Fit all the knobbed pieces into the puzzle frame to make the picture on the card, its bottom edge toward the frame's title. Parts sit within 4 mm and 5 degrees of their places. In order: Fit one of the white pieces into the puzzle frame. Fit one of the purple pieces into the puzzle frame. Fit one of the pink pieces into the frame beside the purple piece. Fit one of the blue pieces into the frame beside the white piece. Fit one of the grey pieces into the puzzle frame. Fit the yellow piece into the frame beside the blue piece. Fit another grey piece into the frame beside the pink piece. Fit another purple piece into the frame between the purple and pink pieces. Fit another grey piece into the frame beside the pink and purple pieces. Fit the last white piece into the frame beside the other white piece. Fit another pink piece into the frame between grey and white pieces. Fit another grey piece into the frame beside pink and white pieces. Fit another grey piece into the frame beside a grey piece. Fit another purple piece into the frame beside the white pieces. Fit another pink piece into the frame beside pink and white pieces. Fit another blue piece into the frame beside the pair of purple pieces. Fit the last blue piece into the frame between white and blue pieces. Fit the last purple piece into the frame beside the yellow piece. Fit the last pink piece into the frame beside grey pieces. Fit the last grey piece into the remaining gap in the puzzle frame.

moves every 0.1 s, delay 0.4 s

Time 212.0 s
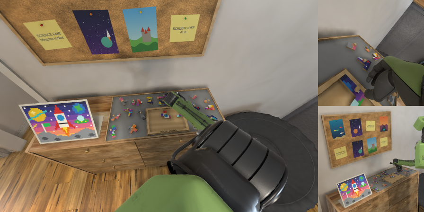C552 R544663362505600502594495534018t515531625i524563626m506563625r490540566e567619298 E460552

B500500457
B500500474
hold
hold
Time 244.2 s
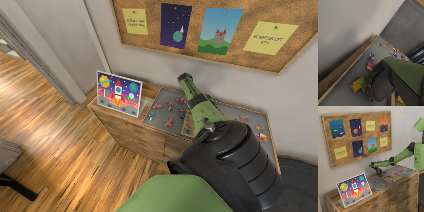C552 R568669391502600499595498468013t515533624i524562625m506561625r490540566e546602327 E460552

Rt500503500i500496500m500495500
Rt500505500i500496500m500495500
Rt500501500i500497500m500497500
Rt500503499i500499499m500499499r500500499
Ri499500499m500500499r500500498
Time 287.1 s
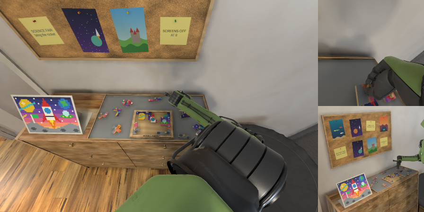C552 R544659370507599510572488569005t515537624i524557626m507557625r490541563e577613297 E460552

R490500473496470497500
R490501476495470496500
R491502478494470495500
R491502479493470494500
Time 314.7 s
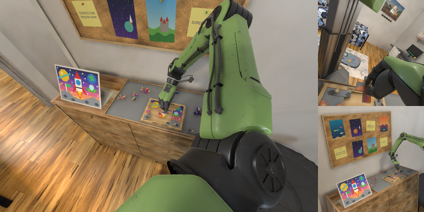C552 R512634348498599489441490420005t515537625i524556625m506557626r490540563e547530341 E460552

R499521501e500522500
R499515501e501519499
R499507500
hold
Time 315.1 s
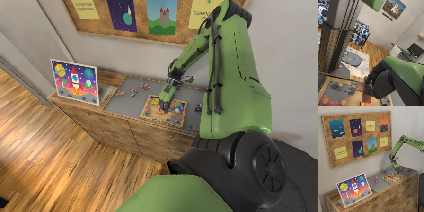C552 R512634348498599490442491419005t515537625i524556625m506557626r490540563e547530341 E460552

R500499499
hold
hold
R501506500502499501500
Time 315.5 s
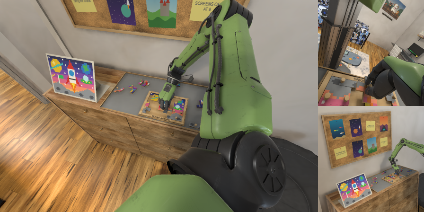C552 R512633348498599489441490420005t515537625i524556625m506557626r490540563e547530341 E460552

R501511499504498503500
R500513498505499502500
R500513498505500500500
R500512498504500499500
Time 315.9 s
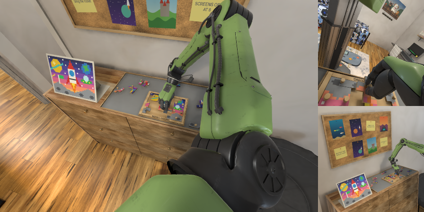C552 R512633348498599489441490420005t515537625i524556625m506557626r490540563e547530341 E460552

R499509499503500499500
hold
hold
hold
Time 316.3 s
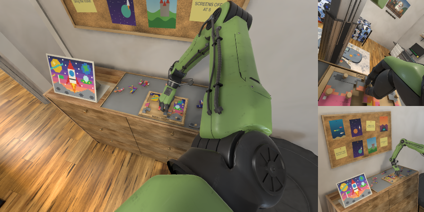C552 R512638348496600495443494418005t515537625i524556625m506557626r490540563e548531341 E460552

R500501499
R499502499501500500500
R499504499
R499504499501499499500
R500504499
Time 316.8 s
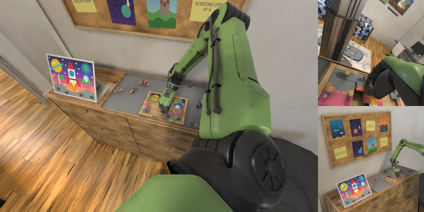C552 R512640348497600498443497418005t515537625i524556625m506557626r490540563e547532341 E460552

R500503499502500499500
R500503499
R500502499501499500500
R499502500
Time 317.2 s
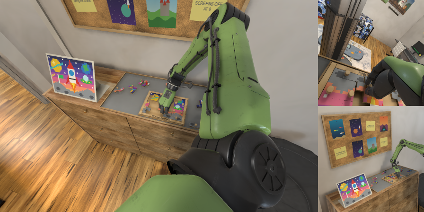C552 R512641348497600499443498418005t515537625i524556625m506557626r490540563e546532341 E460552

R499501500500500500500
hold
R500500500
Rt500503499i500499500m500499499
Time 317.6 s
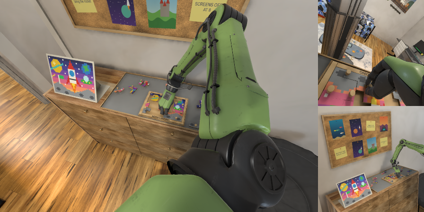C552 R512643348498600501444500417005t515537625i524556625m506557626r490540563e546532342 E460552

Rt500501500i500499500m500499500
Rt500499500i500501500m500501500
Rt500498500i500502500m500502500
Rt500496500i500504500m500504500
hold
Rr500500501
Rr500500502
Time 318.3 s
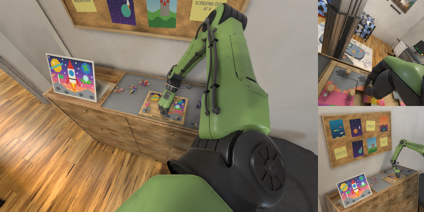C552 R512643348498600501444500417006t515536625i524556625m506557626r490540563e546532342 E460552

hold
Ri500501500r500500502
R500497500499500500500
R500486501496500502500
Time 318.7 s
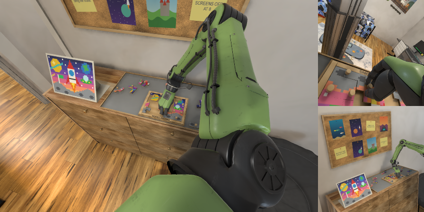C552 R512643348498600501444500417013t514532625i524560625m506561626r490540564e546532342 E460552

R503476504492501503500t501498499i500503500m500502499
R514482515493506502500
R527494527497512499500t500498500m500502500
R539501536499517498500
R548501538499519497500
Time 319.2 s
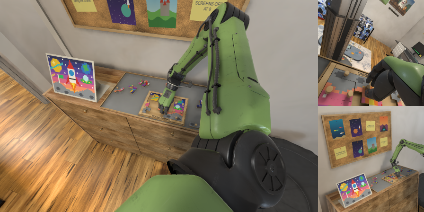C552 R512639348496600497444495418014t514532625i524561625m506561626r490540566e547532341 E460552

R553501534499520498500
R556501528499520498500
R559501522499521498500
R561500517500521498500
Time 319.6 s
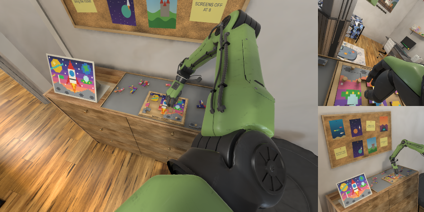C552 R525637360496600493429492430019t515530625i524563625m506563625r490540566e555535340 E460552

R562500511500520498500
R563501506500520498500
R564501501499521498500
R564500497499522499500
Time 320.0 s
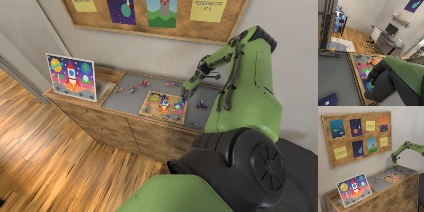C552 R549636371495600492411493455019t515530625i524563625m506563625r490540566e569543336 E460552

R563500492500522499500
R560500489500521499500
R550500488500518499500
R536500490500514499500
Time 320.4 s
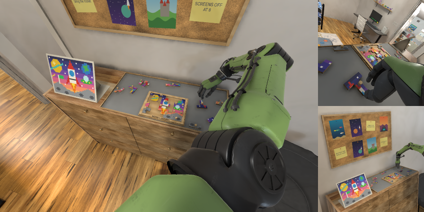C552 R577637373495600493401494485019t515530625i524563625m506563625r490540566e582551328 E460552

R520500494500508499500
hold
hold
hold
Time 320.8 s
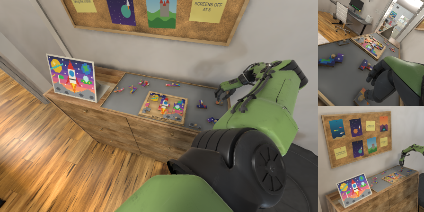C552 R600636368494600495401495514019t515530625i524563625m506563625r490540566e592558319 E460552

hold
hold
hold
hold
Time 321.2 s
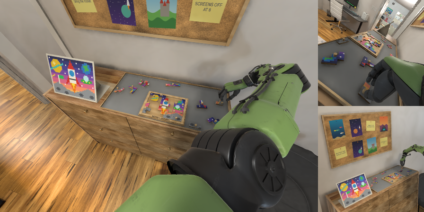C552 R603637367494600495402495518019t515530625i524563625m506563625r490540566e594560316 E460552

R500499500
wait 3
R499498500
R499492500e500494500
R499487500500500500500e500488500
R499488499e500488500
hold
R500499499
